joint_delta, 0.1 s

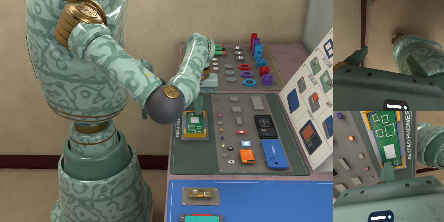R joints 68 38 -74 121 109 -123 31, 399 -140 834, -1 -1 -100, -100 1 1, 0. L joints -31 12 4 113 37 -85 26, 169 309 570, -1 -1 -100, 1 -100 1, 110. Torso joints 267. Base. Camera 366 -1147 1433, -6 86 -51, 100 5 -4

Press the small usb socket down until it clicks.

R491499500495488504493501 L500500500500500499500500 B500500500
